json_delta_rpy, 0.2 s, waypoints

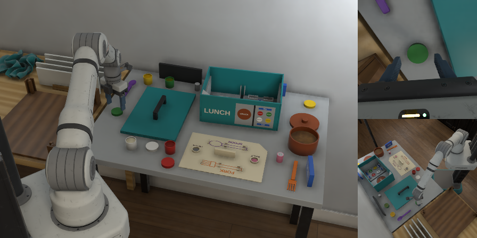R 453 552 46, -1 0 -100, 33 -94 0, 68. Base. Camera -180 -890 1177, 43 66 -62, 83 -56 -1

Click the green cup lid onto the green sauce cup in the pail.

{"arm": {"position": {"x": 0.3, "y": 0.3, "z": -25.4}, "grip": 0.52}, "base": {"forward": 0.3, "left": 0.0, "turn_left": 0.0}}
